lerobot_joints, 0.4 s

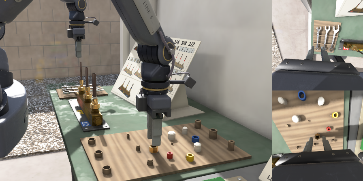R joints 6 45 3 101 -37 38 33, 477 -220 827, 0 0 -100, -12 -99 0, 33. L joints 27 24 -10 89 -14 56 -29, 409 492 950, 0 0 -100, 0 -100 0, 24. Torso joints 530. Base. Camera 195 -843 1131, 34 91 -26, 94 -35 1
{"right_j1.pos": 6.1, "right_j2.pos": 45.4, "right_j3.pos": 2.9, "right_j4.pos": 100.5, "right_j5.pos": -36.9, "right_j6.pos": 38.5, "right_j7.pos": 32.9, "right_grip.pos": 30, "left_j1.pos": 27.0, "left_j2.pos": 23.9, "left_j3.pos": -10.4, "left_j4.pos": 89.5, "left_j5.pos": -14.4, "left_j6.pos": 56.0, "left_j7.pos": -29.2, "left_grip.pos": 22, "t1.pos": 529.9, "forward.pos": 0.0, "left.pos": 0.0, "turn_left.pos": 0.0}

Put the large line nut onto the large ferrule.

{"right_j1.pos": 6.0, "right_j2.pos": 45.9, "right_j3.pos": 2.8, "right_j4.pos": 100.3, "right_j5.pos": -37.0, "right_j6.pos": 38.2, "right_j7.pos": 33.1, "right_grip.pos": 30, "left_j1.pos": 27.0, "left_j2.pos": 23.9, "left_j3.pos": -10.4, "left_j4.pos": 89.4, "left_j5.pos": -14.4, "left_j6.pos": 56.0, "left_j7.pos": -29.2, "left_grip.pos": 22, "t1.pos": 529.9, "forward.pos": 0.0, "left.pos": -0.1, "turn_left.pos": 0.0}
